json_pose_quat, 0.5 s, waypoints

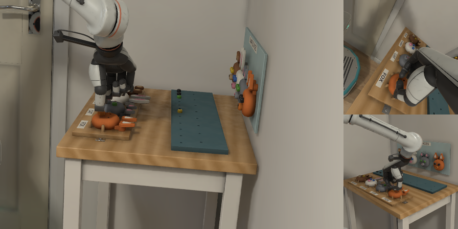R 421 -222 42, 0 0 -100, 43 90 0, 1, tips 24 49 155, 26 80 157, 9 62 106, -14 57 94, -30 55 85. Base. Camera -7 -1598 460, 40 87 -28, 92 -39 8
{"arm": {"position": [0.421, -0.222, 0.042], "rotation": [0.000, 0.221, 0.975, 0.000], "gripper": 0.001, "thumb": [0.024, 0.049, 0.155], "index": [0.026, 0.080, 0.157], "middle": [0.009, 0.062, 0.106], "ring": [-0.014, 0.057, 0.094], "little": [-0.030, 0.055, 0.085]}, "base": [0.000, 0.000, 0.000]}

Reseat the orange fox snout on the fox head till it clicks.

{"arm": {"position": [0.420, -0.222, 0.019], "rotation": [0.000, 0.225, 0.974, 0.000], "gripper": 0.000, "thumb": [0.026, 0.066, 0.147], "index": [0.029, 0.065, 0.148], "middle": [0.009, 0.061, 0.101], "ring": [-0.014, 0.057, 0.090], "little": [-0.030, 0.055, 0.081]}}
